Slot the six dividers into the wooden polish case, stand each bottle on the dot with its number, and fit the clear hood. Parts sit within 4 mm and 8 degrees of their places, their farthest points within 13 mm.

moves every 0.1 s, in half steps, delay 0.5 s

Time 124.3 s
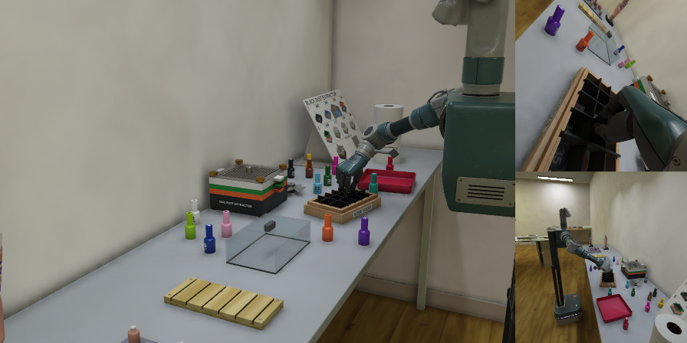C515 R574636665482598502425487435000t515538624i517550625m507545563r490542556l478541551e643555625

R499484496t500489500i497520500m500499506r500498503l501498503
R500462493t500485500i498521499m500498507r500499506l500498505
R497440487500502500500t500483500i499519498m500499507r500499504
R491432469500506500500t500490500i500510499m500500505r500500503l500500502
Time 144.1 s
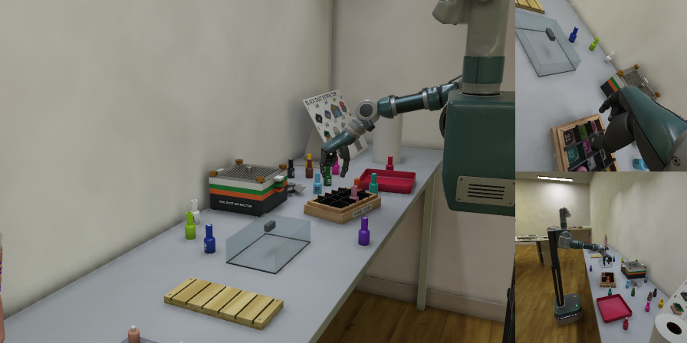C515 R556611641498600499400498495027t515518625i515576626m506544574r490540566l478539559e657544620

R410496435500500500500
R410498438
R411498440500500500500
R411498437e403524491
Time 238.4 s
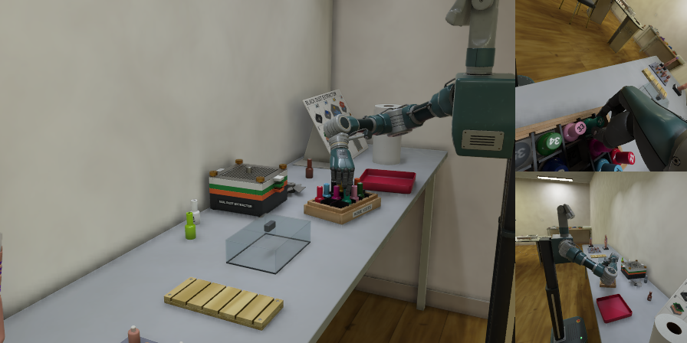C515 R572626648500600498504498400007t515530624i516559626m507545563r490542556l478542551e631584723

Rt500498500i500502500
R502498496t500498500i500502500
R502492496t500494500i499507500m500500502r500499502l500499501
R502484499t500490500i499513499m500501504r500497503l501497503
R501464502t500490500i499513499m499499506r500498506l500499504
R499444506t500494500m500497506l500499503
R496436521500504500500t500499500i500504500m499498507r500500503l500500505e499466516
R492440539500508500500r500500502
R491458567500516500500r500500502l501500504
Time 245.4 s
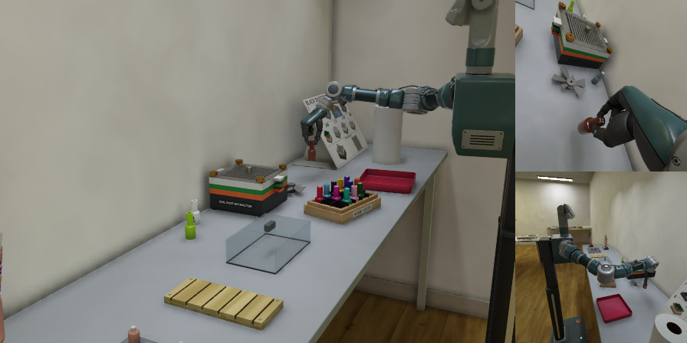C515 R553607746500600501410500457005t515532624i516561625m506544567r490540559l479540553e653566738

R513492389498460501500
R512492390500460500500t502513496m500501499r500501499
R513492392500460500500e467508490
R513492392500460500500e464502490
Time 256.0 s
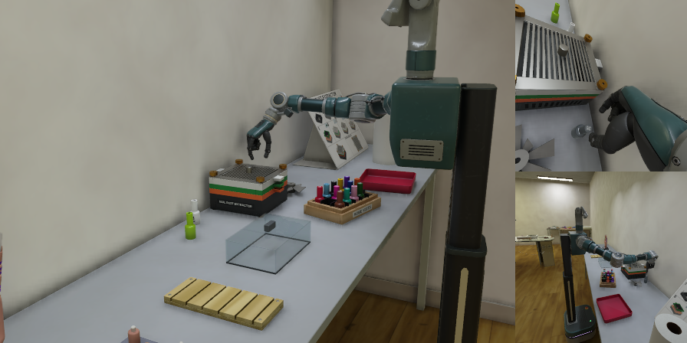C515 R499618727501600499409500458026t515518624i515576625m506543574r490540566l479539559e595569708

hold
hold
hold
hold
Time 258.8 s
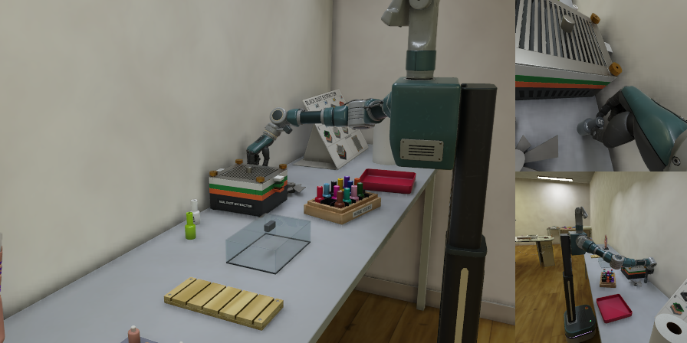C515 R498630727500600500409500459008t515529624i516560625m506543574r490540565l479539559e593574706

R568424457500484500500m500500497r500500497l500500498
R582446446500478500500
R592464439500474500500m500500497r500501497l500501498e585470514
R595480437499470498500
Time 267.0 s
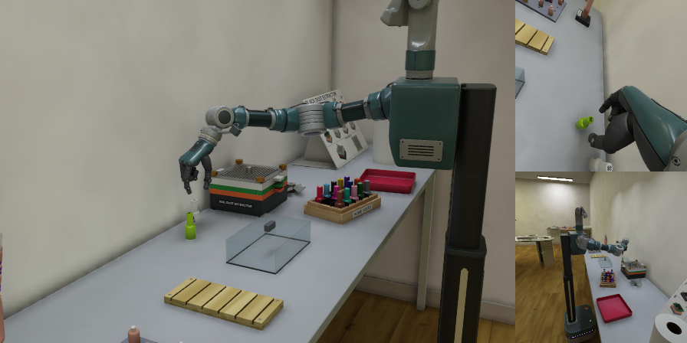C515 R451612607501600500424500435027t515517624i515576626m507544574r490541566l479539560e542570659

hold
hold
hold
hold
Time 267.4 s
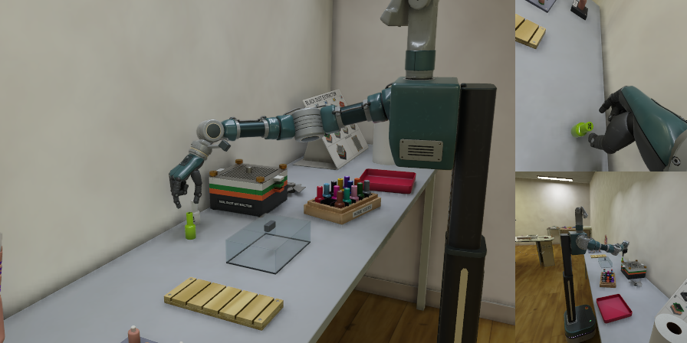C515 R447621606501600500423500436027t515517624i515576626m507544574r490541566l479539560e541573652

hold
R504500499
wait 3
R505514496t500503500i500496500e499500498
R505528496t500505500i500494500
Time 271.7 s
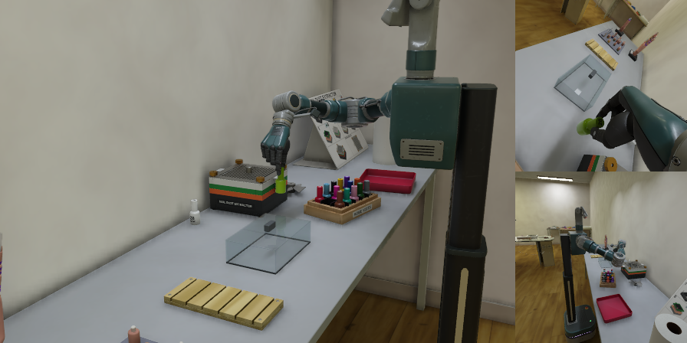C515 R519604633499600500466500406008t516528625i516557626m507545563r490542556l478542551e589572705

R572528523500488497500
R550542517500492497500
R529546508
R514538502
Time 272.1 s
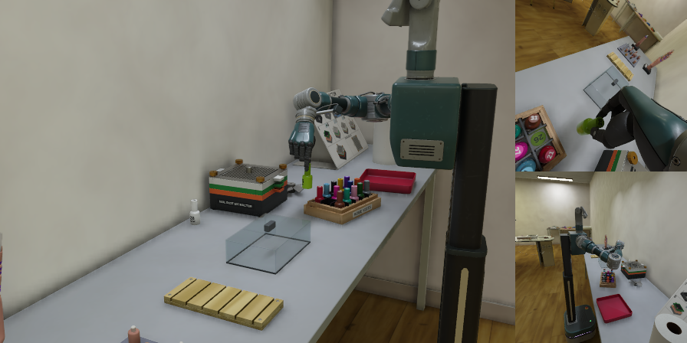C515 R543603642499600499483499402008t516528625i516557626m507545563r490542556l478542551e614566712

R504522499
hold
hold
hold
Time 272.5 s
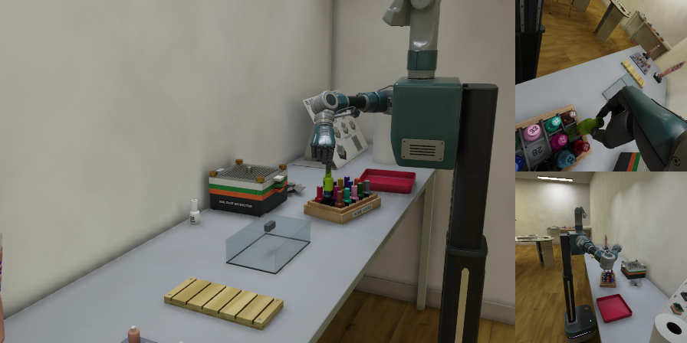C515 R557610647499600499490499400008t516528625i516557626m507545563r490542556l478542551e627562712

hold
hold
R499498496
hold
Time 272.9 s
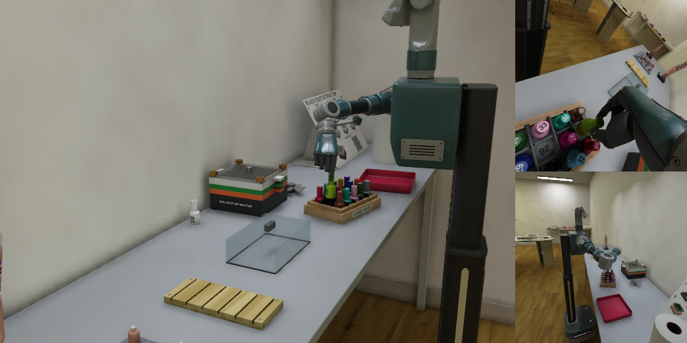C515 R558614647500600499491499400008t516528625i516557626m507545563r490542556l478542551e628563712

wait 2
R499506498
R498514497502500499500
R498522497
R499528496
R500532497
R502534499
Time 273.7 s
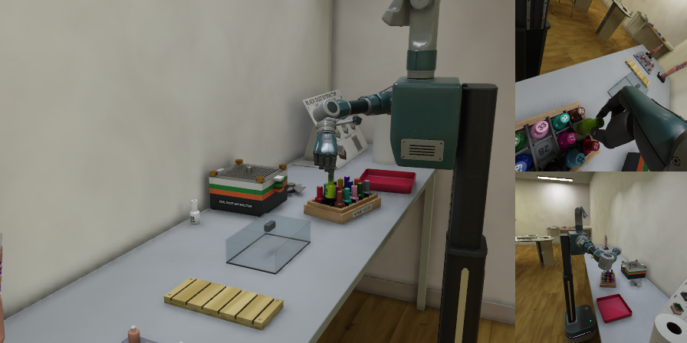C515 R558614647500600499490499400008t516528625i516557626m507545563r490542556l478542551e627563712

R502530499
R502526496
R502520496t501515495i503486495r500501500
R500514497
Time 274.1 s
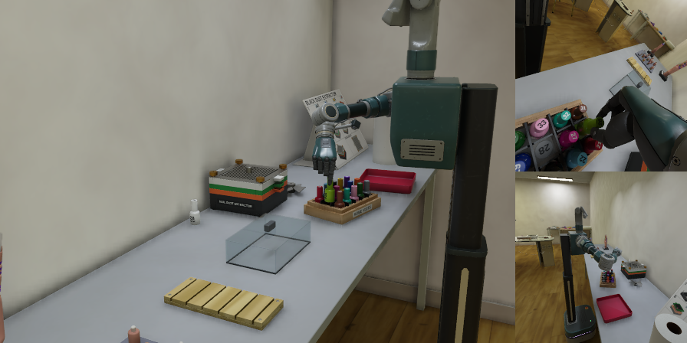C515 R557618647500600500490500400008t516528625i516557626m507545563r490542556l478542551e626565712

R500506497
hold
hold
Rt501511497i500489496
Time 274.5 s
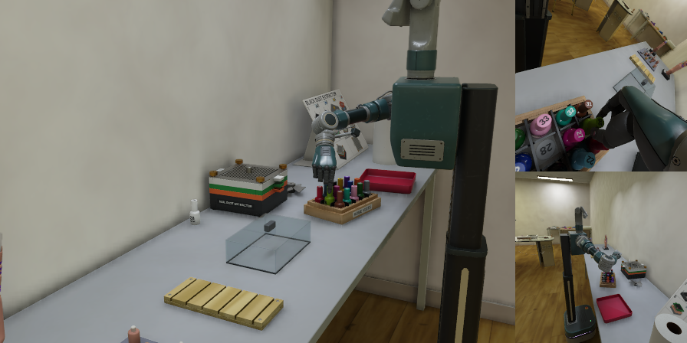C515 R557625647500600500490500400008t516528625i516557626m507545563r490542556l478542551e626567711

Rt501504499i500496499
R500496497t500499500i500501500
Rt500499500i501501500
Rt500498500i501502500
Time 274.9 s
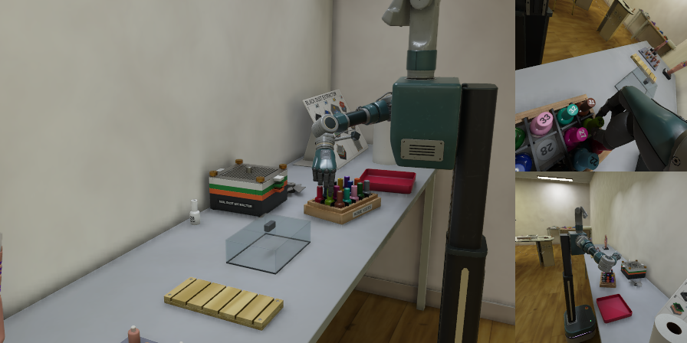C515 R557627647500600500491500400007t515529624i518557626m507545563r490543556l478541551e626567711

R502498499t500498500i500502500
R502494499t500495500i499507500m500500502r500499501l500499501
R500486497t500490500i499513499m500499506r500497503l501497503
R496462495t500489500i498514499m500498507r500498506l500498505e498482504
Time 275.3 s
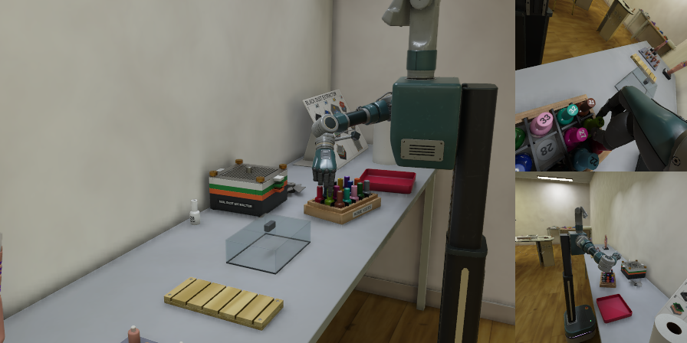C515 R557627647500600500490500400010t515527624i517559626m507545563r490543556l478541551e626567711

R491440494501502502500t500494500m499499507r500499504
R475434494500510500500t500499500m499500506r500500503l500500503
R455442493500520500500t500502500r500500502
R437462492502528499500r500500502l501500502
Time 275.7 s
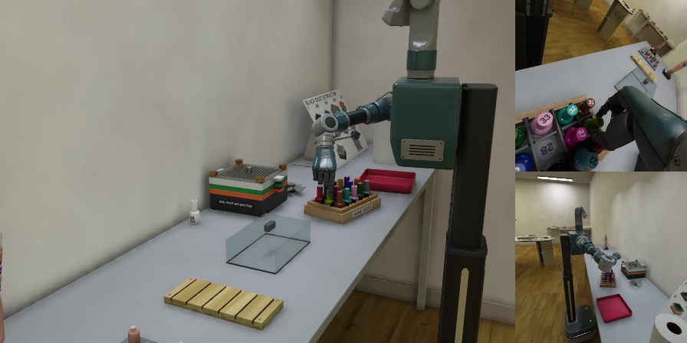C515 R557626647500600500490500400013t515525624i517562626m507545563r490542556l478541551e626567711

R427480489500534500500r500500502
R427492489500538500500r500500502l501500502
R433496490500540500500m500500501r500500502
R440498490501540502500r500500502l500500502
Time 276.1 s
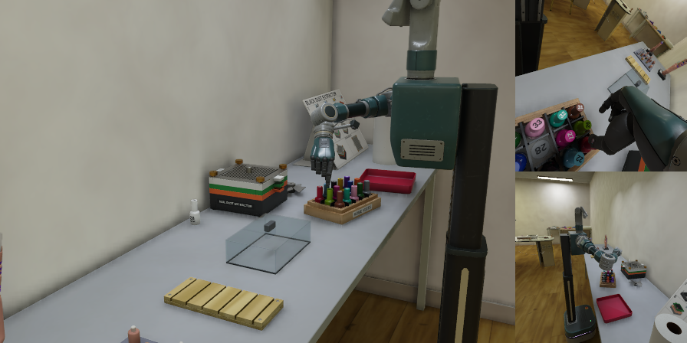C515 R553614647500600500486500401028t515516624i515576625m506543572r490540562l478539556e622564712

R443498490501540502500
R445498493501540502500
R447500492500540500500
R448500491500538500500
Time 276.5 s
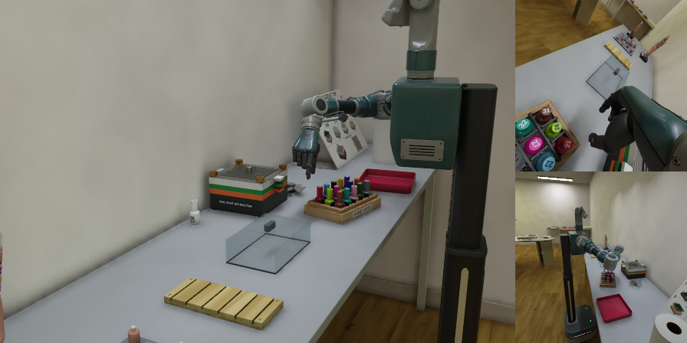C515 R538610645501600500461500408027t515518624i515576625m506544574r490540564l479539558e613568711

R448500491501538502500
R450498493501540502500
R452498493501540502500e464504489
R452498493501540502500
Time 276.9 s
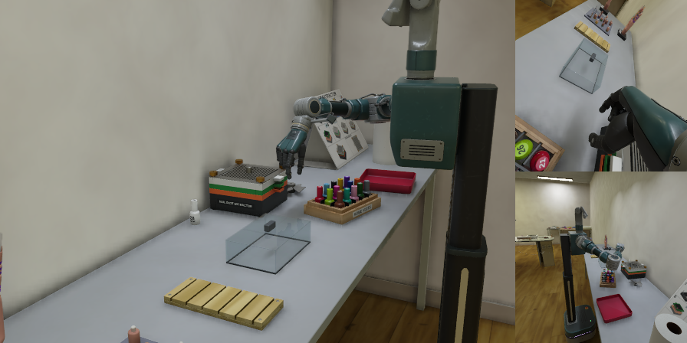C515 R526610644501600500436501423027t515518624i515576625m506543574r490540566l478539560e605571710

R454498492501540502500
R454500492500540500500
R452500493500540500500
R452498493500538500500
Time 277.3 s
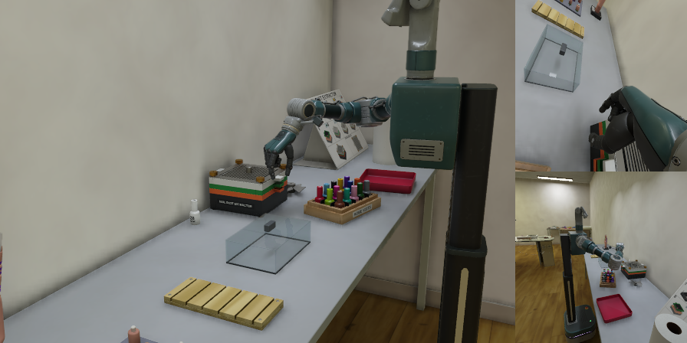C515 R514610643501600500417500445027t515518624i515576625m506543574r490540566l478539560e597573707

R454498492501538502500
R454498492503540500500
R454498492502540499500
R451498491500540500500
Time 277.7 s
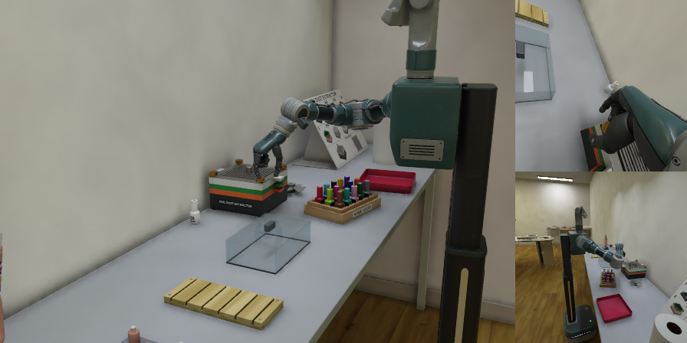C515 R504610642501600500404500471027t515518624i515576625m506543574r490540566l478539560e587576703

R451500491501538502500
R451500491503538500500
R450498493503540500500
R450498493501540502500e447494455
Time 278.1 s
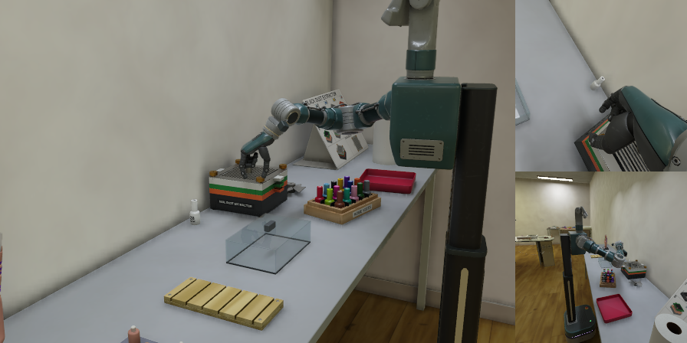C515 R494609641501600500400501500027t515518624i515576625m506543574r490540566l478539560e576578696

R448498491500538500500
R445498493500538500500
R443498490501540502500
R440498490503540500500
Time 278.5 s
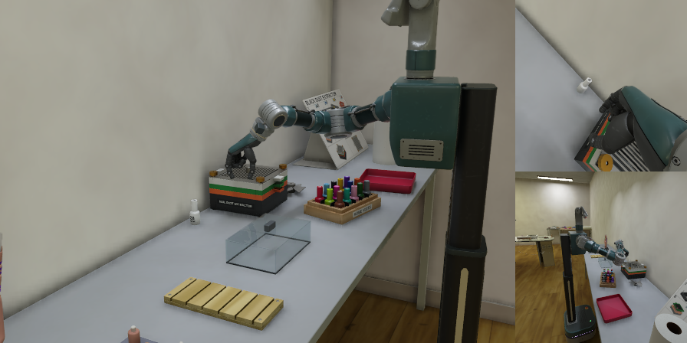C515 R483609640501600500404501528027t515518624i515576625m506543574r490540566l478539560e565579687

R436500491503538500500
R428504491501538502500
R428510491501536502500
R438528491500530500500
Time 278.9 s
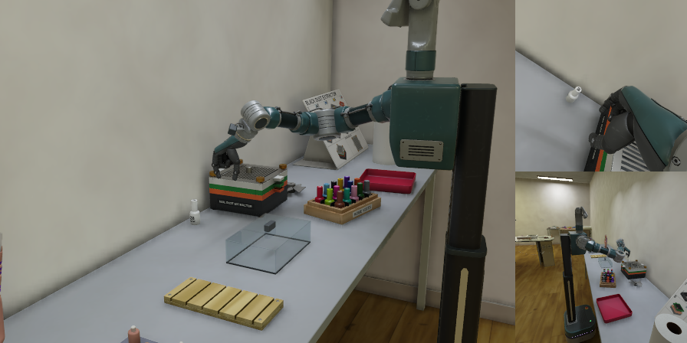C515 R471609639501600499416501555027t515518624i515576625m506543574r490540566l478539560e554577676

R454546492500522500500e470480423
R474550495501512502500e481484452
R489540498e492492476
R497524500e500498490
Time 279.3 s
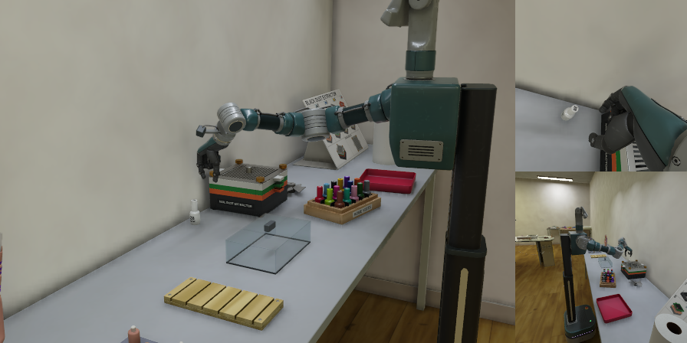C515 R456610637501600500435501576027t515518624i515576625m506543574r490540566l478539560e543573658

hold
hold
hold
R504512499500502500500t500505500i500495500
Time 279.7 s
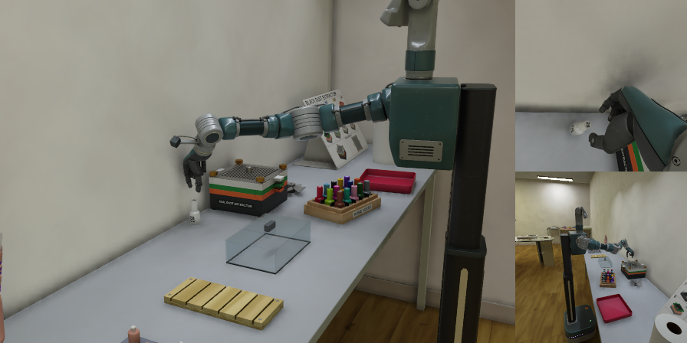C515 R447619636501600500446501584027t515518624i515576625m506543574r490540566l478539560e539570647

R504526499
R504534499e502508493
R503532498501500502500t500503500i500496500
R503524498t500503500i500496500
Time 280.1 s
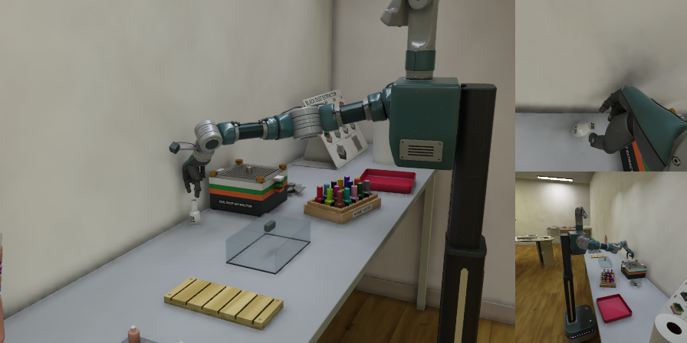C515 R447621636500600500446500584027t515518624i515576625m506543574r490540566l478539560e539570647

R505518496t500503500i500496500
R503508498t500503500i500496500
Rt500504500i500496500
Ri500496500
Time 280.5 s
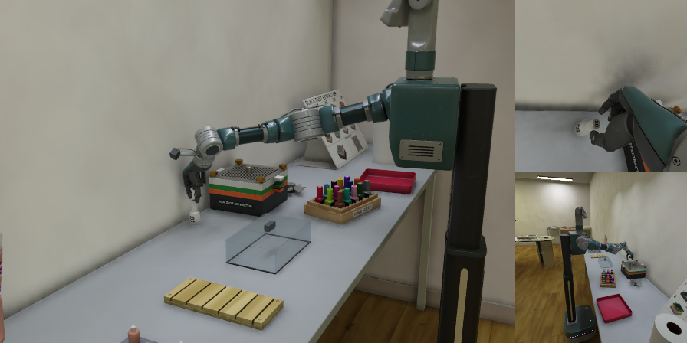C515 R447627636500600500447500585020t515523624i515571625m506543574r490540566l478539560e539572647

Rt500504500i500495500
Rt500504500i500495500
Rt500504500i500495500
Rt500504500i500495500
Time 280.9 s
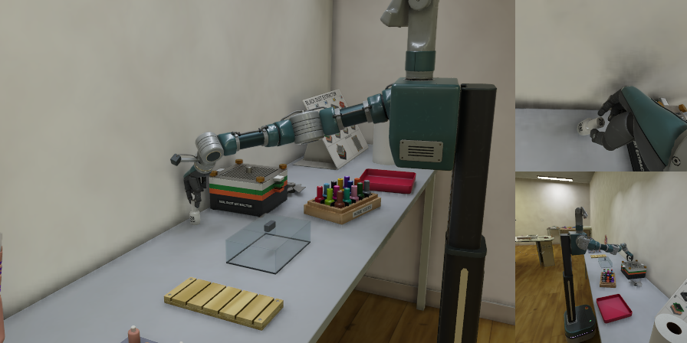C515 R447630636500600500447500585015t515526624i516567625m506543574r490540566l478539560e539573646

R503496498t500503499i500496499
R503480498t500508498i501491497m500500497r500500498l501500498
R504460502t501514496i502487495r500500497
R509432508500498500500t501514496i502487495m500500497l501500497
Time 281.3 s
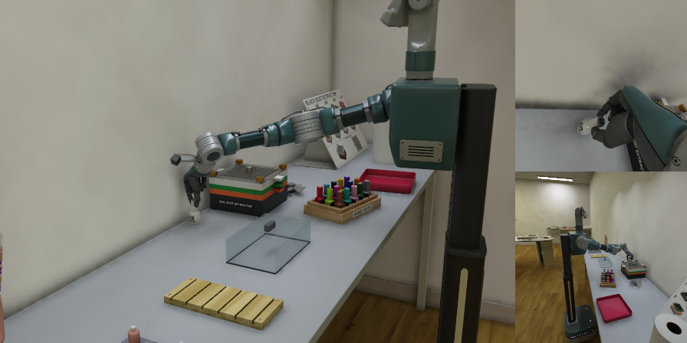C515 R447630636500600500447500585008t515530624i516562626m506544574r490540566l478539560e539573646

R518414517500494500500t501516495i502486495m500500497r500500497l501500497
R534408532500486500500m500500497r500500497
R547414547500480500500m500500497l501500498e532472596
R557422557499474498500t502515496m500500497r500500497l500500498
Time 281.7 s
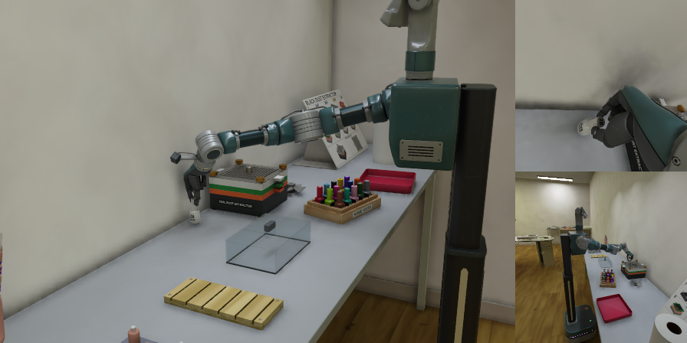C515 R447626636500600500447500585007t515530624i516560625m506544572r490540564l479539558e539572647

R563426558499470498500
R566434555500466500500m500500497r500501497l500500498
R565440551500462500500
R563454545499462498500m500500497l500501498
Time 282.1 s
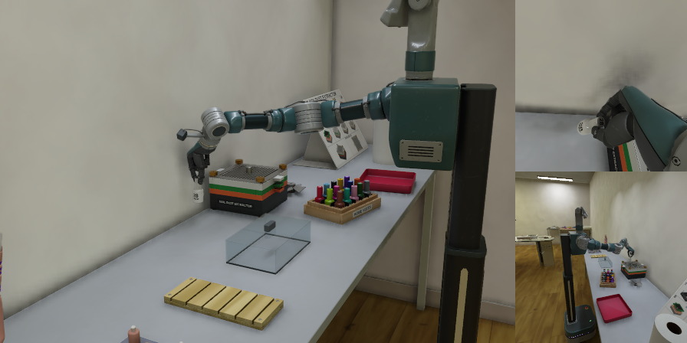C515 R453608643499600500440499580006t515531624i516560625m506544569r490540561l479539555e543566663

R560466540499462498500e570488570
R558480534500462500500m500501497r499501499
R557488533500462500500
R556494528500462500500r500501499l500501499
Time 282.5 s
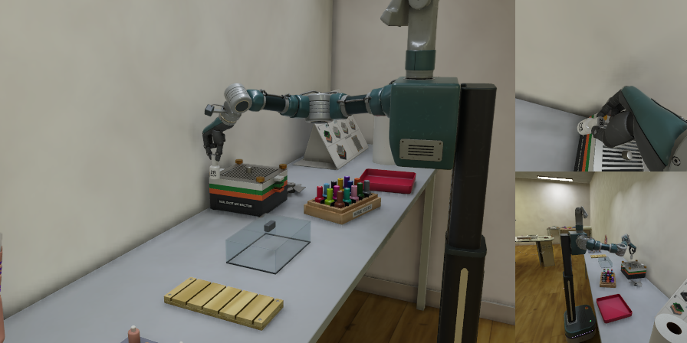C515 R465595654499600500424499565006t515531624i516560625m506544566r490540558l479539553e553563680

R556496525500462500500
R556500521500462500500
R554500519500462500500r499501499l500501500
R553500518499462498500
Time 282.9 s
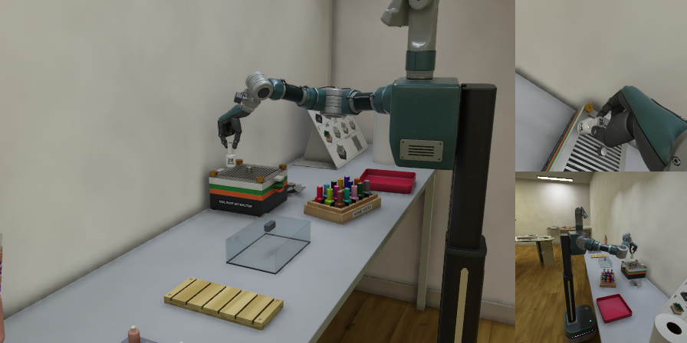C515 R479589664500600500408500538006t515531624i516560625m506545563r490541557l479540552e571562698

R552498516499462498500
R552500513500462500500
R553500511500462500500
R556500508500460500500
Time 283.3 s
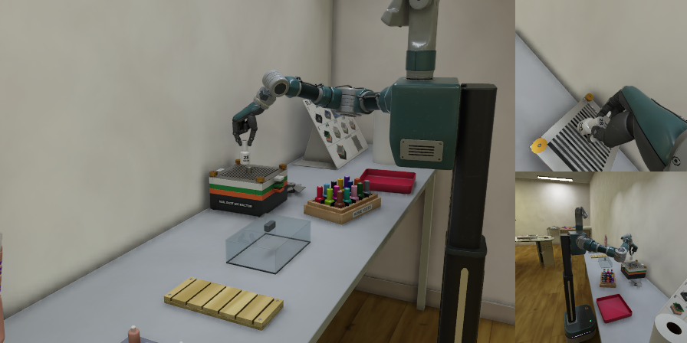C515 R489589669499600501401499515007t515531624i516560625m506545563r490542556l478541551e583562704

R555500507500460500500
R554500505500462500500
R555500504500462500500e548488507
R557500503500462500500e550484507
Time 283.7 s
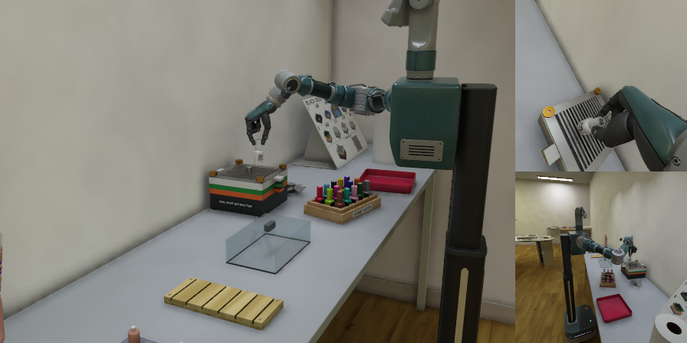C515 R502589673500600500401500483007t515531624i516560625m506545563r489543556l478542551e599562710

R557502500500462500500
R558504497500462500500
R559506496500462500500
R561508492500462500500
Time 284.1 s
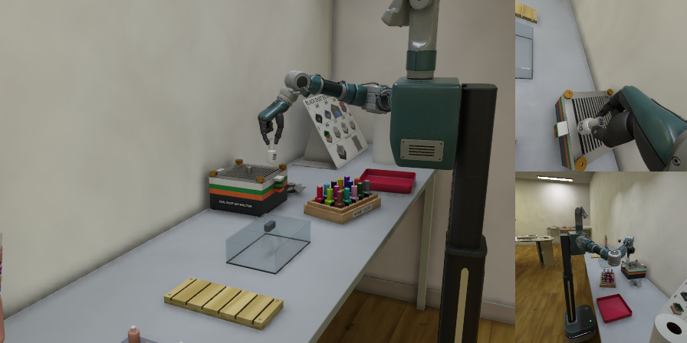C515 R512590675499600501409500459007t515531624i516560625m506545563r489543556l478542551e607561712

R564508489500460500500
R566510488500460497500
R568510484500462497500
R571512482500462500500
